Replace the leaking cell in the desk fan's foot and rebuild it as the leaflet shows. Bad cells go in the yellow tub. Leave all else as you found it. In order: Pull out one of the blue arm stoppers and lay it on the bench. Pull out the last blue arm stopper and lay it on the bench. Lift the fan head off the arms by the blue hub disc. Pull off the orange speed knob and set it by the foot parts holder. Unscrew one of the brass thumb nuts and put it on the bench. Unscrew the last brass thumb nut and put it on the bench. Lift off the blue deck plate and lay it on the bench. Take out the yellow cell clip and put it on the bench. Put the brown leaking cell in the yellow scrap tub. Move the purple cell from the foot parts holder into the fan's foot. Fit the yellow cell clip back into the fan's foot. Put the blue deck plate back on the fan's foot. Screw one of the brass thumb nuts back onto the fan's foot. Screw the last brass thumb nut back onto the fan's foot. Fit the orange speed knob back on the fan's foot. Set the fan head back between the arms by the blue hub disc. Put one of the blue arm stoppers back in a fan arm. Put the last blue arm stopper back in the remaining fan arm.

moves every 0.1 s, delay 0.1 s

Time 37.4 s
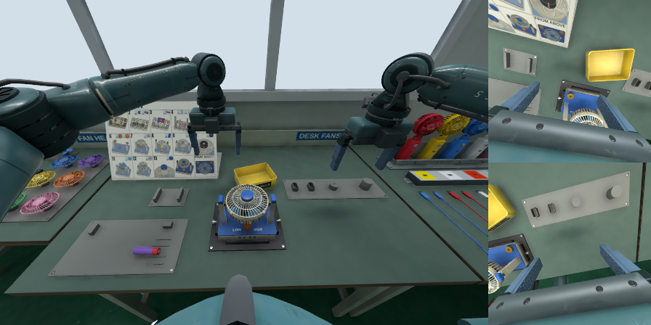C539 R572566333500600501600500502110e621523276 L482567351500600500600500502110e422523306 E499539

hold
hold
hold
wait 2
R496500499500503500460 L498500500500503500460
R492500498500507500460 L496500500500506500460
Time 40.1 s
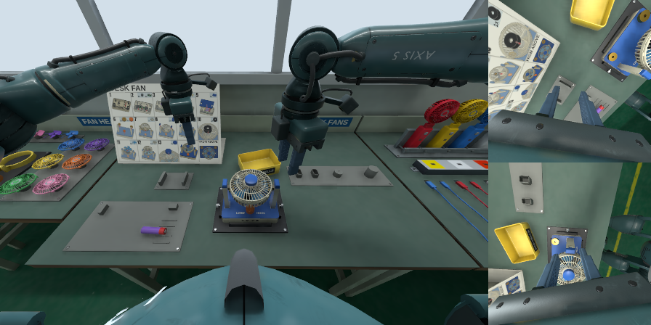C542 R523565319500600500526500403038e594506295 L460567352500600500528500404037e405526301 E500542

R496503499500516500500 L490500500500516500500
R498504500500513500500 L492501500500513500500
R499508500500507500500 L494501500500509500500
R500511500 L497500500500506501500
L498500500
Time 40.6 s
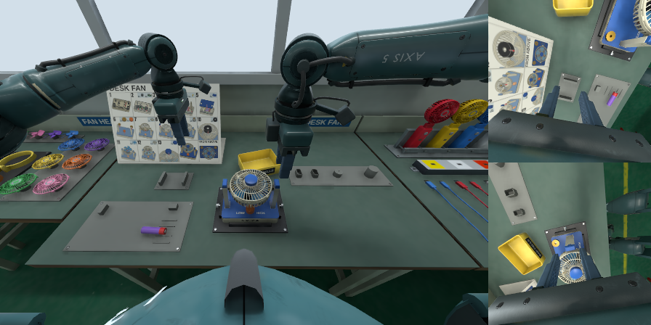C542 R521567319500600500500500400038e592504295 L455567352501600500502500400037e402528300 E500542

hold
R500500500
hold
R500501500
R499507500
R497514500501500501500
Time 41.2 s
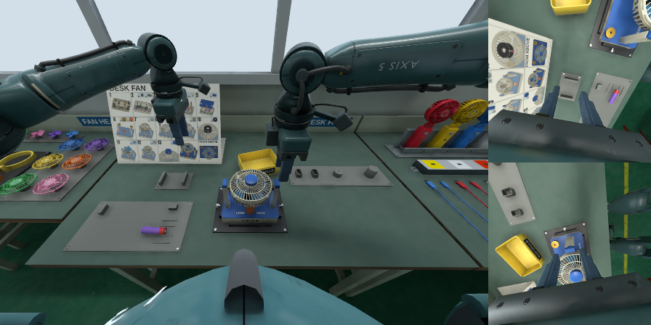C542 R521569319500600500500500400038e592505296 L454567352500600500500500400037e402527300 E500542

R496519500
R497520500
R498517500
R499513500
R500507500
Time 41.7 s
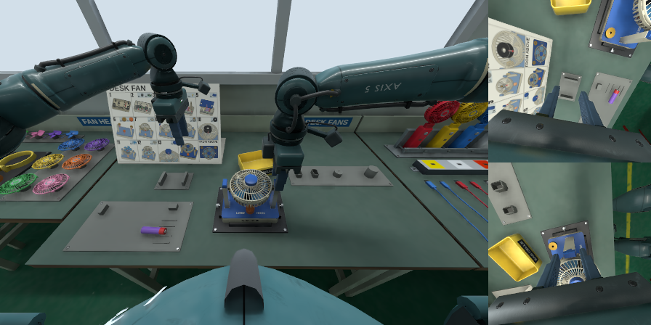C542 R519578319499600500500500400038e591509298 L454567352500600500500500400037e402527300 E500542

hold
hold
R500500500500500500474
hold
hold
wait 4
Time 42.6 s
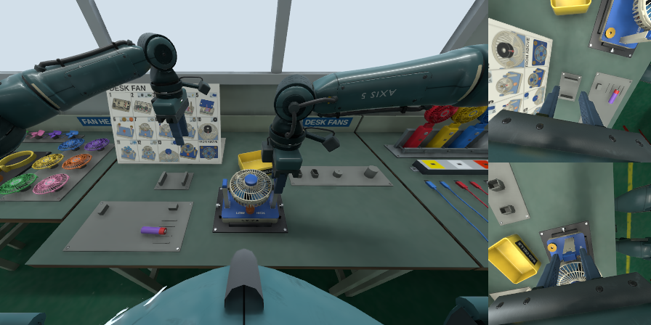C542 R519580319500600500500500400034e591510299 L454567352500600500500500400037e402527300 E500542

hold
hold
hold
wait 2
R500497500 L506499494
R501493500 L514498486
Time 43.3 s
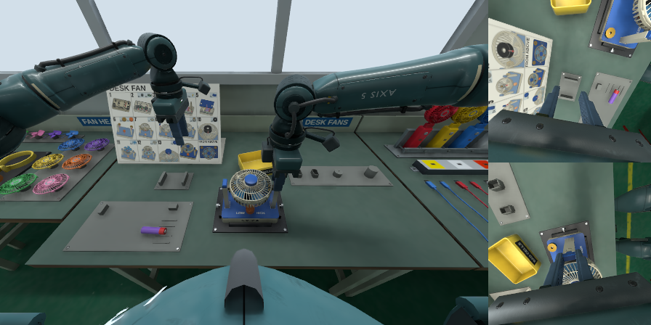C542 R519580319500600500500500400023e591510298 L455567352500600500500500400037e402527300 E500542

R506491500 L526497475
R513490500e510494491 L534495466e506493502
R525506499 L539495461e509493504
R536521499 L540496461e513493506
R542531499 L542498460499500499500e517494508
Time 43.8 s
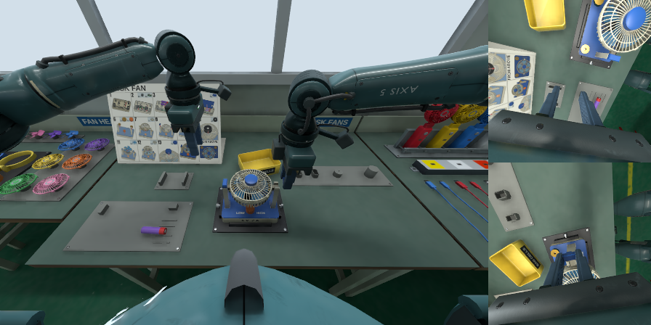C542 R527579319499600500500500400023e596509295 L470565336499600500500500400037e405525301 E500542

R542534499 L540499462
R540535499 L533503467
R536534500 L525508475
R529531500 L515511485
R521526500 L505511495
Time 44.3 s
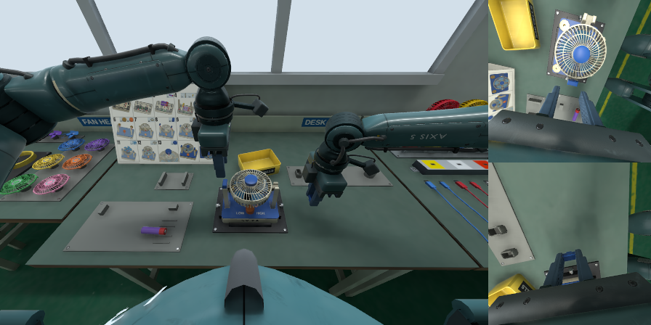C542 R547597319499600500500500400023e612520287 L488567319500600500500500400037e414524305 E500542

R512520500 L500508500
R504513500
R500506500
hold
hold
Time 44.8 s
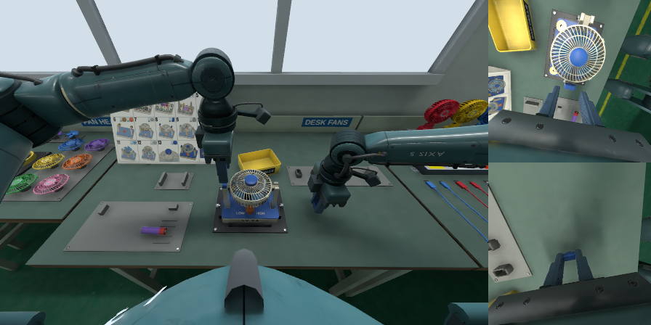C542 R552605318499600500501500400023e615525284 L488570319500600499500499400037e414525306 E500542

hold
R500505500 L499505500
R500510500 L499511499501500500500
R500511500 L499516499
R500509500 L499517499
R500507500 L500514499
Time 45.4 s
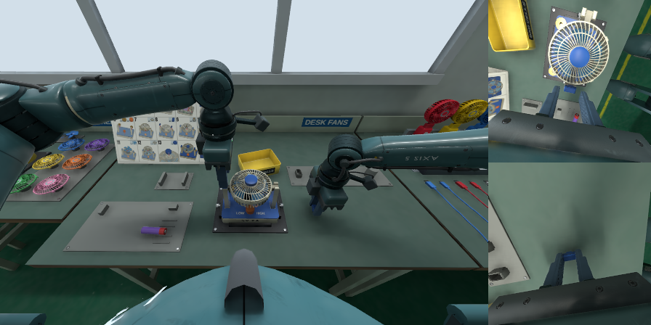C542 R552608318499600500501500400023e615526285 L488575319500600500500500400037e414527306 E500542

R500506500 L500510499
L500505500
L500503501
hold
L500500500500500500474
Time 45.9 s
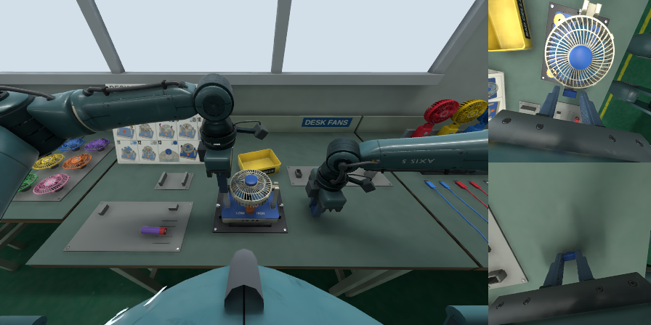C542 R552610318499600500501500400023e615527286 L488579318500600500500500400037e413530306 E500542

hold
L500500500
hold
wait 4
R500501500
R500500500500500500515
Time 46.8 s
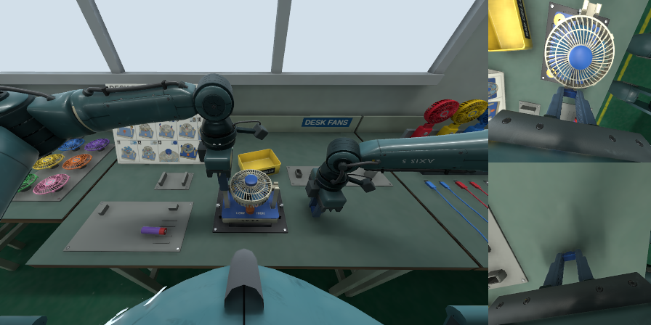C542 R552610318499600500501500400023e615527286 L488579318500600500500500400023e413530306 E500542

hold
hold
hold
R500498500500500500508 L500500500
R500491500e500493498 L500497500
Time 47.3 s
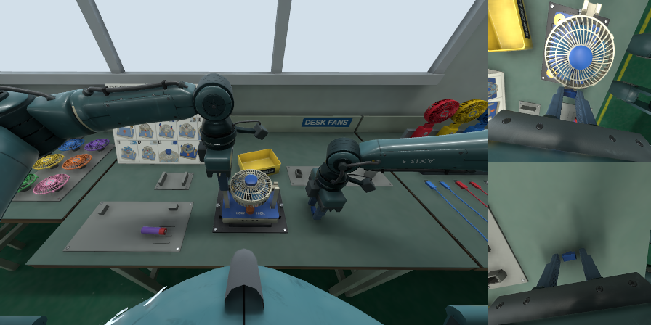C542 R552610318499600500501500400042e615527286 L488578318500600500500500400023e413530306 E500542

R498482500e499489498 L499493500e501494499
R489470500 L495490503e496492497
R478460500 L489488507
R467457500 L476504514
R461459501 L466519521
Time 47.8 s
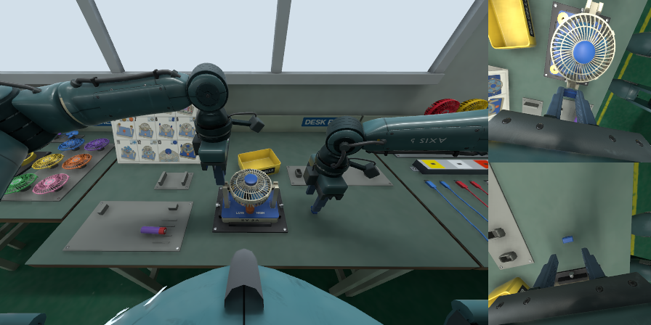C542 R545595318499600501500501400046e612521286 L484575320500600501500501400023e412527305 E500542

R458462501 L461528523
R457464500500499500500e465476518 L462531522
R455464500e463475516 L464534521
R455465500e462479514 L468535518
R455466500499500500500e461482512 L476534514
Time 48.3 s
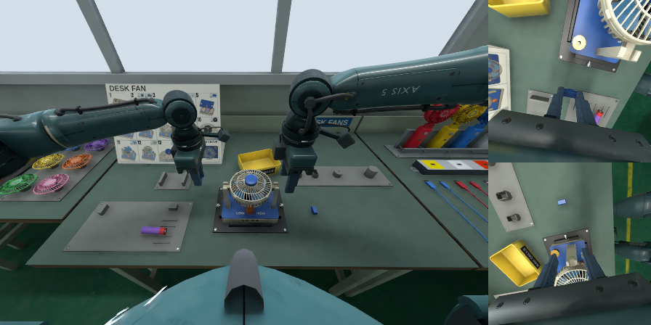C542 R523576318500600501501501400046e596509295 L465591332500600500500500400023e399536298 E500542

R457469500e461484510 L485529509
R461478500e465487508 L493522504
R469488501 L498514501
R482500501 L501507500
R494507500 L501502500
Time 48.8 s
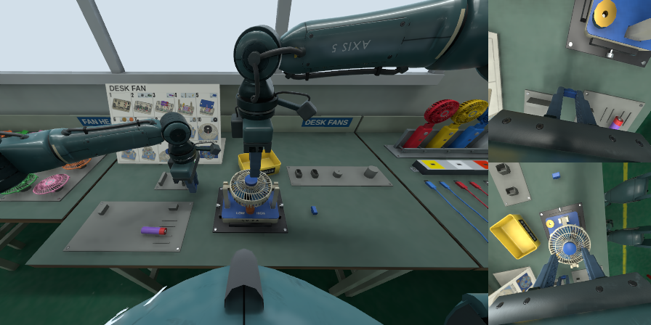C542 R503564318500600500501500400046e577501300 L460603335500600500500500400023e395542296 E500542

R500507500
hold
hold
hold
R500507500 L500505500
R500513500500501500500 L500510500
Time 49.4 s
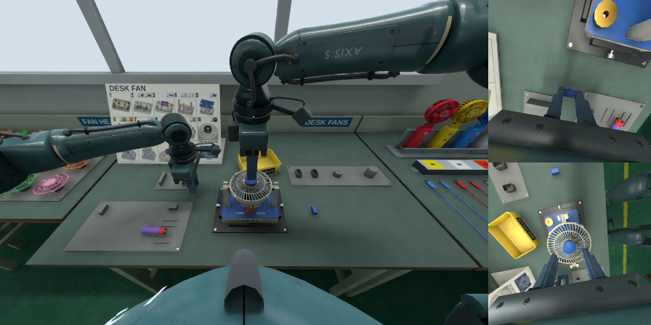C542 R503566318500600500501500400046e576502301 L460603335500600500500500400023e395542296 E500542

R500518501 L500513500
R501519501 L500510500
R501516500 L500508500
R500511500 L500506500
R500506500
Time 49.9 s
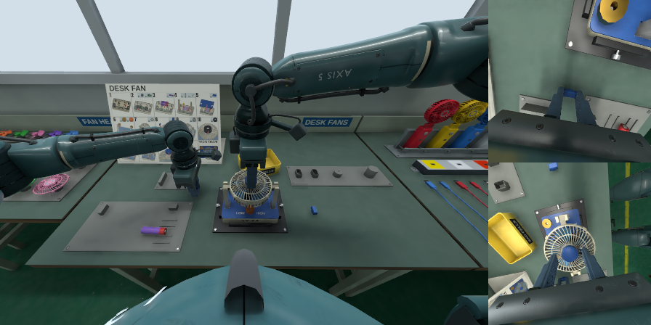C542 R503574319500600500500500400046e576506303 L460608335500600500500500400023e395545296 E500542

R500503500
hold
hold
R500500500500501500474
hold
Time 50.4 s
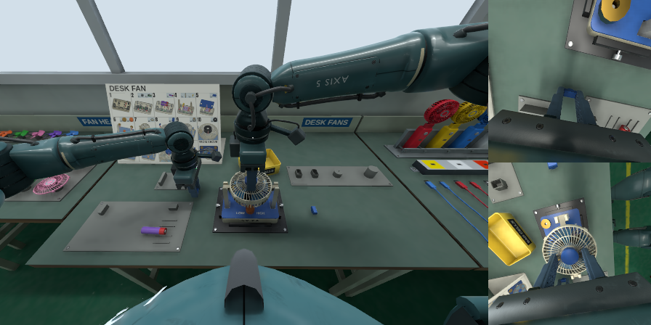C542 R503576319500600500500500400046e575507303 L460609335500600500500500400023e395545296 E500542

R500500500500500500500
hold
hold
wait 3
L500501500500501500515
hold
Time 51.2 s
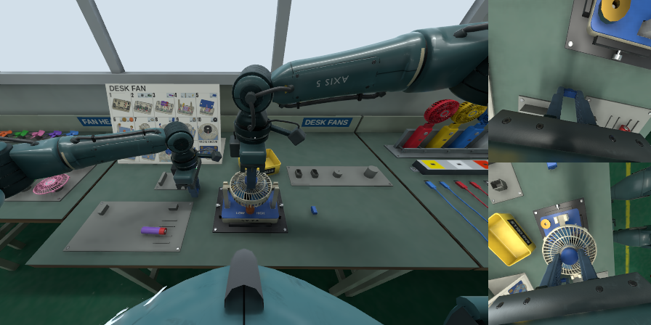C542 R503576319500600500500500400031e575507303 L460609335500600500500500400023e395545296 E500542

hold
hold
R500495500 L500495500
R500487500 L500487500
R502475500 L501474500
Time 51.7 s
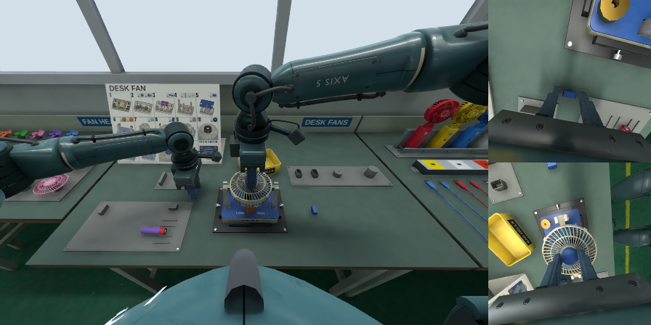C542 R503576318500600500500500400031e575506303 L460608335500600500499500400038e395545296 E500542

R507464500 L502459499e500479502
R521465501 L507449497
R540479502e535494483 L513447493
R553493503e545501480 L522451489
R557499503e547507478 L531457485
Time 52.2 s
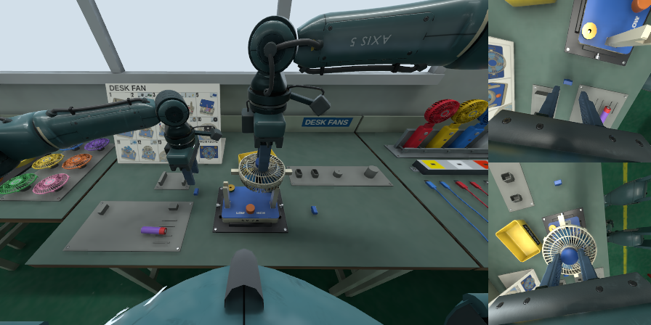C542 R512561319500600500500500400031e584502298 L463587334501600501499501400038e396535297 E500542

R557501503e546511476 L540468481
R557502503e543514475 L546480478
R556502503e540515473 L549493476
R556502503e536516472 L550502475499500500500
R556502503e534517470 L549512475
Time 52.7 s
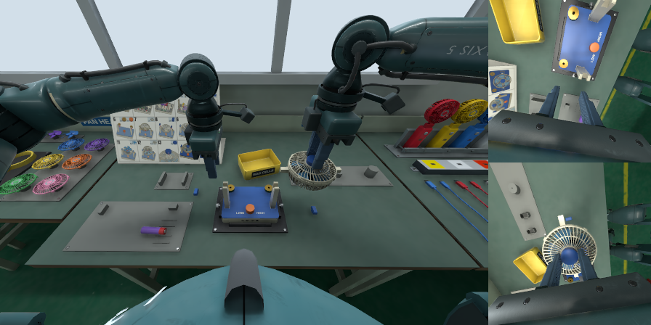C542 R541562321500600500500500400031e608508285 L483572324500600501499501400038e411526304 E500542

R556502503e529516470 L545522478
R555502503 L534529483
R556502503 L520533490
R555503503 L508530496
R555503503500499500500 L502522498
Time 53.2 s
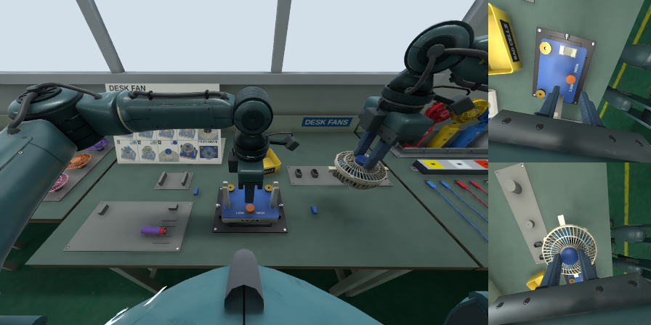C542 R571563323500600500500500400031e623517269 L503584313499600500499500400038e428531310 E500542

R554505503 L500511499
R555508503 L500504500
R554513503
R552519503e507512483
R545527503e505510487
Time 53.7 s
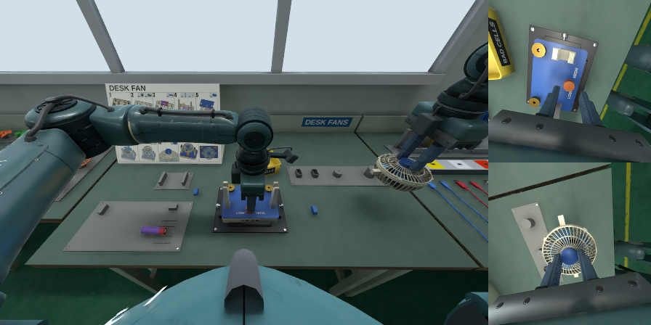C542 R601567325500600500501500400031e631527257 L504590313500600500499500400038e429534311 E500542

R537535503500500500500e504511489
R527541502e503511493
R515539501
R505530500
R501520500
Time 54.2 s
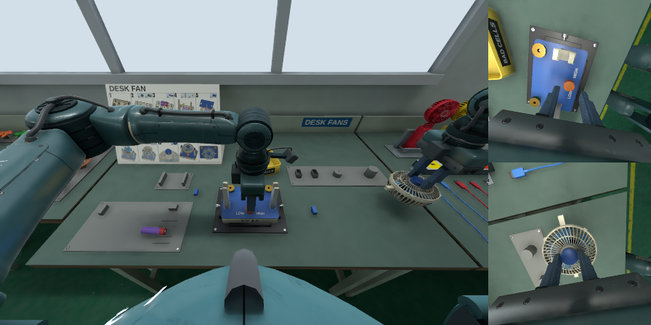C542 R618586326500600500501500400031e632533252 L504591313500600500499500400038e429534311 E500542

R500510501
R499504501
hold
hold
hold
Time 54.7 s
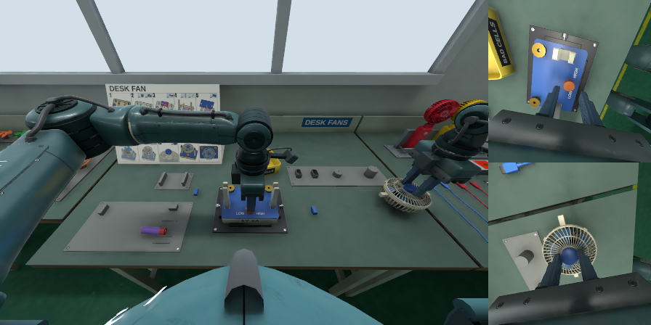C542 R618592326500600500501500400031e633534252 L504591313500600500499500400038e429534311 E500542

hold
R500504500 L500506500
R500509500 L500513500
R500511499 L500519500500499500500
R500509500 L500519500
R500507500 L500516500
R500505500 L500512500
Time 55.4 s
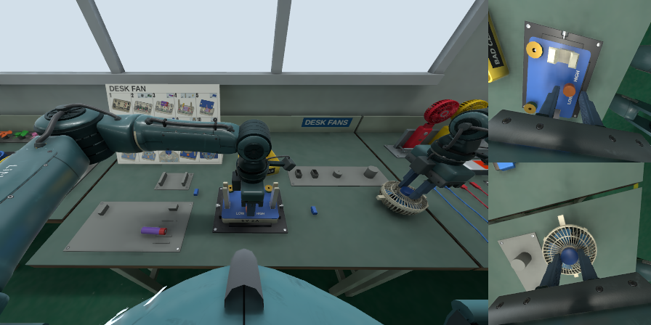C542 R618596326500600500501500400031e633534252 L504597313500600500500500400038e429538311 E500542

R500502500 L500507500
L500503500
hold
L500500500500500500475
hold
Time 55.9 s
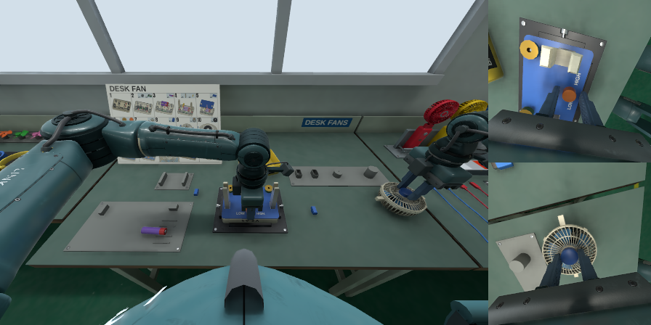C542 R618597326500600500501500400031e633534252 L504601313500600500500500400038e429540311 E500542

hold
hold
hold
hold
hold
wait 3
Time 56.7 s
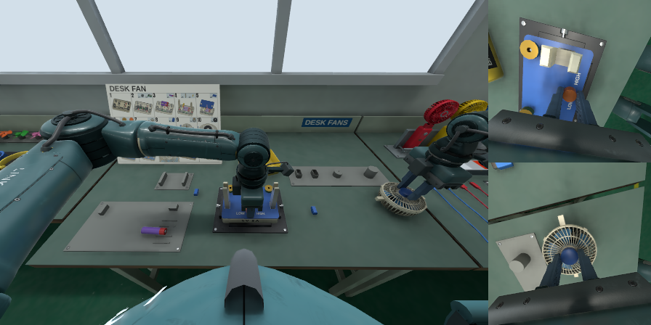C542 R618597326500600500501500400031e633534252 L504601313500600500500500400024e429540311 E500542

hold
hold
R500501500
R500501500500500500515
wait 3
R500498500500500500493
R500491500 L500497500
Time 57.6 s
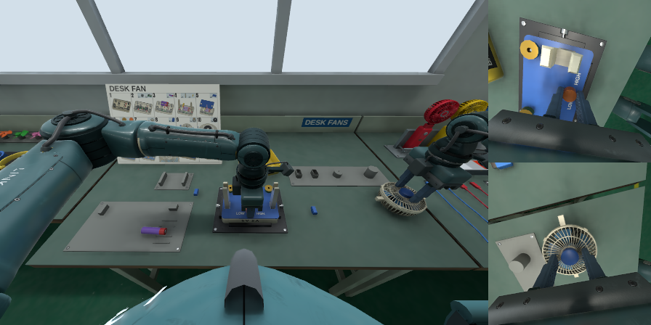C542 R618597326500600500501500400046e633534252 L504601313500600500500500400024e429540311 E500542

R500485500500502500500 L500492500
R497486500500508500500 L500484500
R492491500500515500500 L499472500e498481499
R485494501500518500500e498495505 L496462500
R478494502500519500500 L492455502
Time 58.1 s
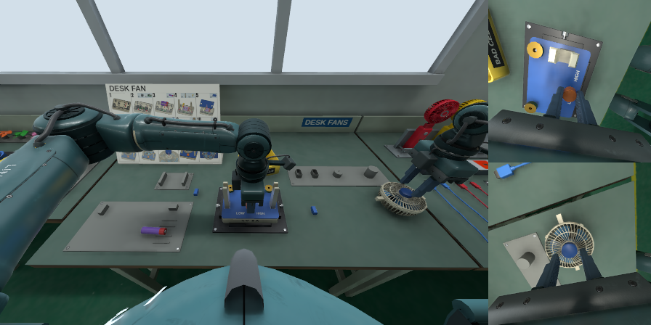C542 R617591326500600500489500401039e633534252 L504594313500600500500500400024e429535311 E500542

R469493503500520499500 L483452502
R462496502499519499500 L474458502
R454495503500519500500 L462469503
R448495504500519500500 L453482504
R446496504500518500500e488486527 L450500504
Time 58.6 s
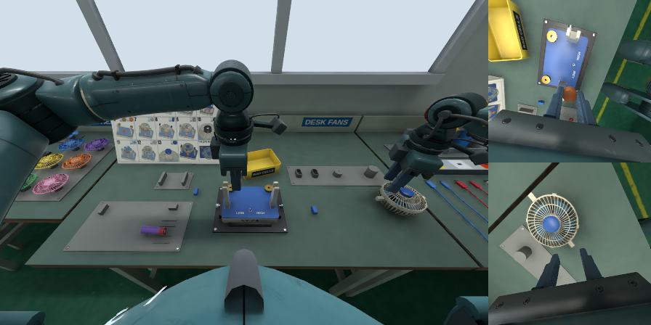C542 R599588327500600500456500410039e630530259 L493572314500600500500500400024e418525307 E500542

R446497504500517500500 L453516504
R451498503500518500500 L461531503
R456498503500519500500 L471542502
R458498503501520500500 L481549501
R458498503501520500500e480487525 L489549500
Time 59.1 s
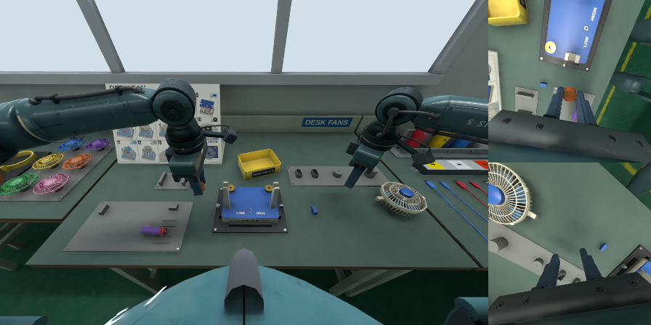C542 R573587329501600499429500430039e623524273 L471582316500600500500500400024e398532298 E500542

R457498503500519500500 L494543500
R456497504500519500500 L497535500e498514498
R450498504500518501500 L499524500e501507500
R446498504501517501500 L500515500
R447499504501518500500
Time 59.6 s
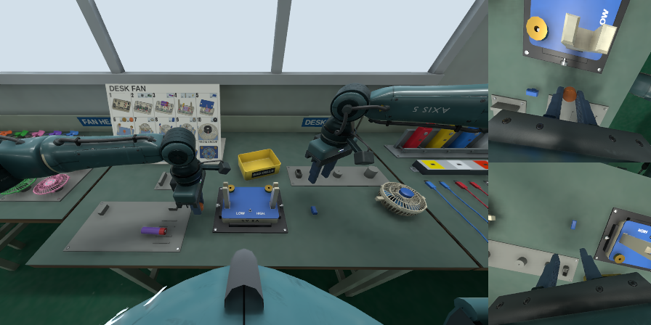C542 R549586330500600500409500458039e610517288 L467603316500600500500500400024e395542296 E500542

R449500503500519500500 L500502500
R455501502500519500500
R463502502500519500500
R472503502500520500500
R479504502500519501500
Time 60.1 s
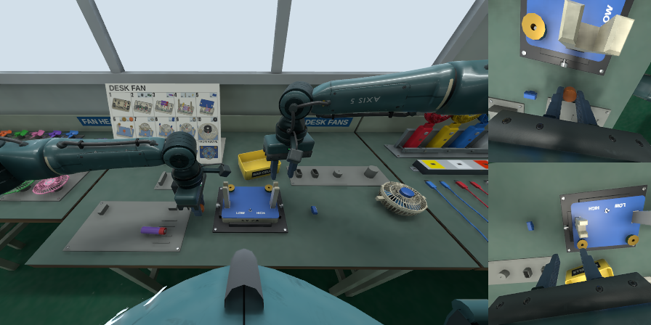C542 R524586331501600499400501490039e590514301 L467604316500600500500500400024e395542296 E500542

R488505501501516501500e488496504
R495506500501513500500
R498508500500508500500
R499510500
R500507500
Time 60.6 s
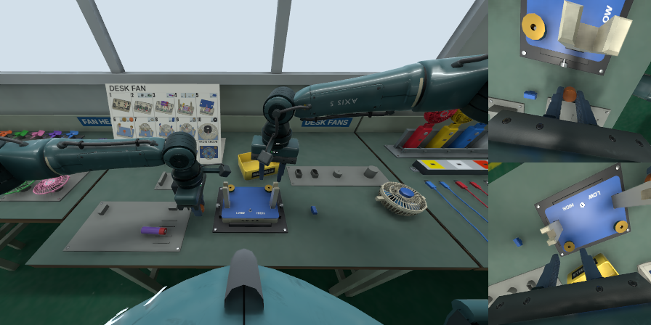C542 R518589332500600500401500517039e584514303 L467604316500600500500500400024e395543296 E500542

R501503500
hold
hold
R500506500 L500505500
R501512500 L500510500
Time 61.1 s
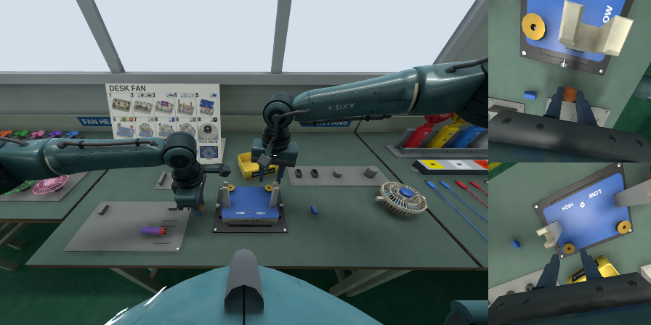C542 R518591332500600499402500517039e584515304 L467605316500600500500500400024e395543296 E500542

R501518500 L500512500
R500519500501500500500 L500510500
R500515500 L500507500
R500511500 L500505500
R500506500
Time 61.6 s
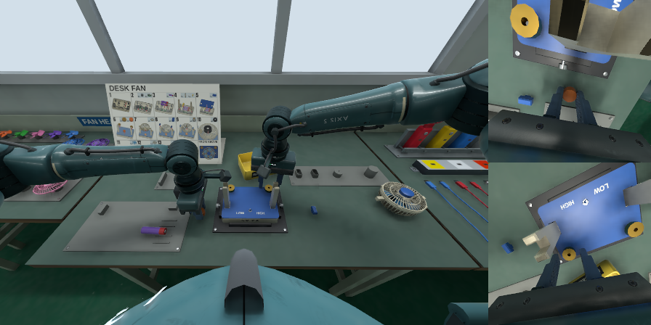C542 R518599332500600500401500517039e584518305 L467609316500600500500500400024e395545296 E500542

R500503500 L500501500
hold
hold
R500500500500500500474
hold
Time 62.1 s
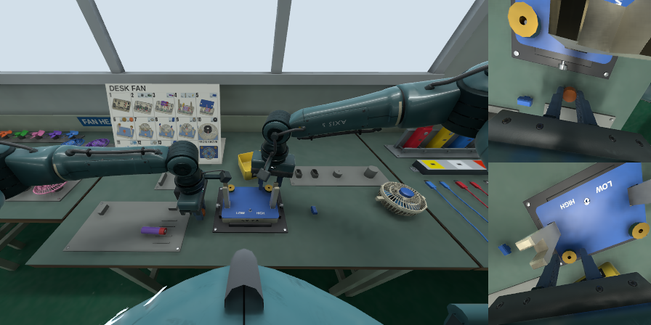C542 R518601332500600500401500517039e584519305 L467610316500600500500500400024e395545296 E500542

hold
hold
hold
hold
L500501500500500500515
hold
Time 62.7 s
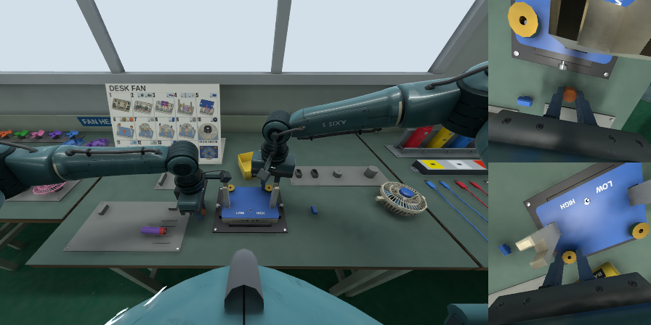C542 R518601332500600500401500517024e584519305 L467610316500600500500500400024e395545296 E500542

hold
hold
L500495500
L500488500
L500486501500504500500
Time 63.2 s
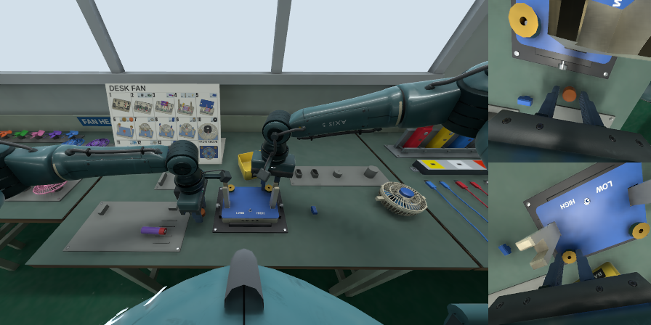C542 R518601332500600500401500517024e584519305 L468609316500600500500500400039e395545296 E500542

L500491500500511500500
R500500500500488500500 L499494500500516500500
R500500500499467500500 L498495500500518500500
R500500500499451500500 L498494500500519500500
R500500500499447500500 L498494500500519500500
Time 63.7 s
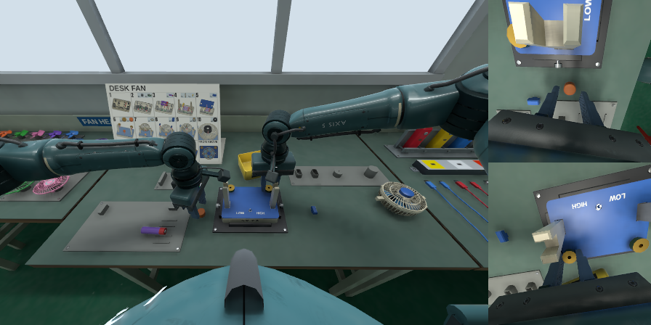C542 R518601332500600500401500487024e584520305 L467604316500600500477500403039e395543295 E500542

R500500500500445500500e502504500 L497493500500519500500
R500500500500446500500 L496493500500518500500
R501500500499446500500 L495492500500518500500
R501500501499446500500 L494491500500518501500
R501500501499445500500e502503500 L494491500500519501500
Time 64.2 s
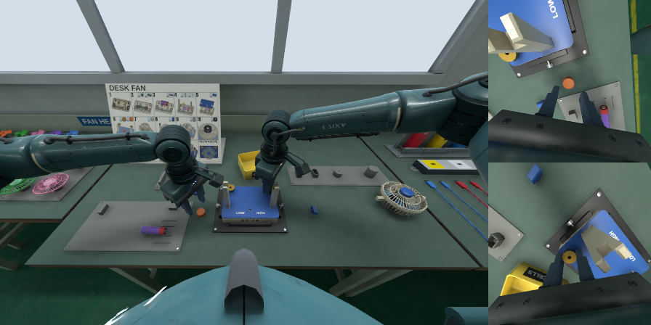C542 R518600332500600500457501410024e585523306 L465600316500600500445500416039e393541294 E500542

R501500501499446500500 L494491500500519500500
R501500501499446500500 L492490501500519500500
R501500501499446500500e502504500 L491489501500519500500e493492494
R501500501499446500500 L492489500500519500500e494491494
R501500502499446500500 L491489500499518500500
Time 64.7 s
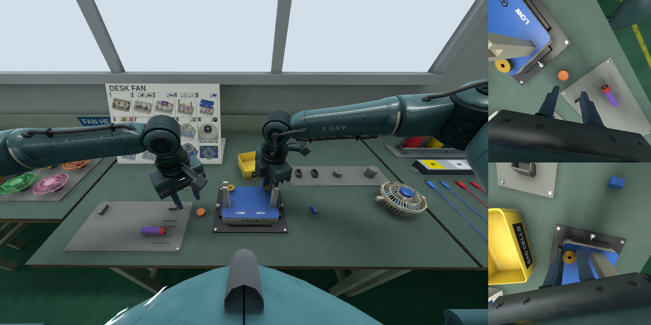C542 R518601331500600500552500414024e586525306 L461595316500600500420500441039e390538292 E500542

R501500502499446499500 L491489500499518500500
R501500502500445499500 L491489501500519500500
R501500502500446500500e500500500 L492491500500519500500
R501500502500446500500 L493492500500518500500
R501500502500446500500 L494493501500516500500
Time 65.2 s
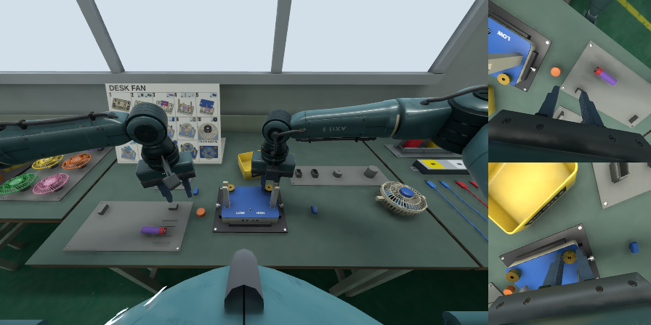C542 R518600331500600500600500495024e587527306 L457589316500600500404500471039e387535288 E500542

R501500502500445500500 L495494501500514500500
R500500502500445500500 L496496500500511501500
R500500502500445500500 L497497500500507501500
R500500502500457500500e500500500 L499498500500504500500
R500500502500479500500
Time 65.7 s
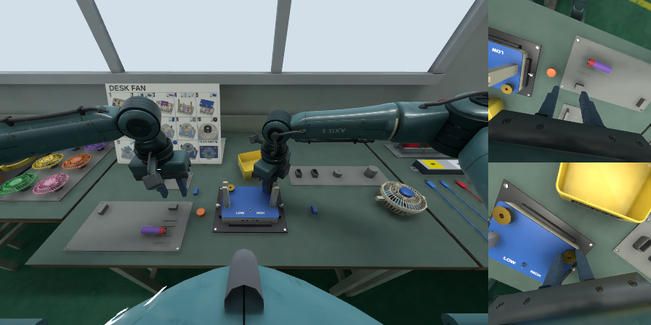C542 R518600331501600500560499580024e587530306 L454587316499600500400499491039e385534287 E500542

hold
L500501501
hold
R500500500500500500500
L500500500
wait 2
R500500501500524500510
